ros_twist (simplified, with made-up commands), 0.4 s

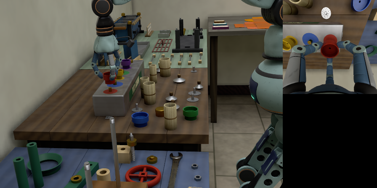R 603 184 950, 0 -1 -100, 50 87 -1, 43, tips 0 -30 146, 26 15 146, -25 14 146. Base. Camera 252 1434 1352, 17 -92 -35, -98 -16 -6

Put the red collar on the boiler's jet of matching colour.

twist: {linear: {x: 0.003, y: 0.003, z: 0.000}, angular: {x: 0.01, y: -0.01, z: 0.00}}
gripper: {position: 0.029}
thumb: {thumb_x: 0.000, thumb_y: 0.000, thumb_z: 0.000}
index: {index_x: 0.000, index_y: 0.000, index_z: 0.000}
middle: {middle_x: 0.000, middle_y: 0.000, middle_z: 0.000}
cmd_vel: {linear: {x: 0.000, y: 0.000}, angular: {z: 0.000}}
